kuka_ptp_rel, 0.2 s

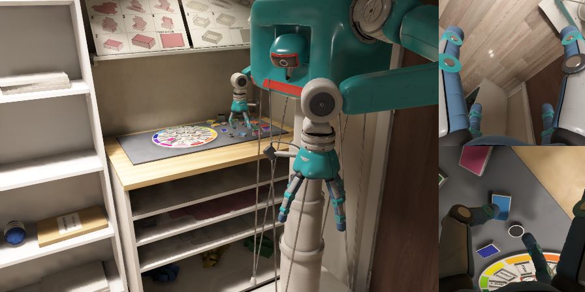R joints -63 36 14 123 42 -64 -9, -5 -488 68, 0 0 -100, 100 -1 0, 43, tips 0 -28 123, 96 0 109, 0 28 123, -96 0 109. L joints 19 77 -35 116 -107 80 -51, 343 424 198, 0 0 -100, 0 -100 0, 126, tips 0 73 123, 73 0 123, 0 -73 123, -73 0 123. Torso joints 618. Base. Camera 753 869 550, -40 -85 -35, -90 44 -4

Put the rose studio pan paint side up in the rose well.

R: PTP_REL {A1 -3.22, A2 -7.75, A3 2.61, A4 0.39, A5 -1.35, A6 0.12, A7 -12.93}
R: GRIP(43.0)
L: PTP_REL {A1 -0.26, A2 0.33, A3 0.19, A4 0.15, A5 0.19, A6 -0.24, A7 -0.10}
SET_torso({t1 -0.8})
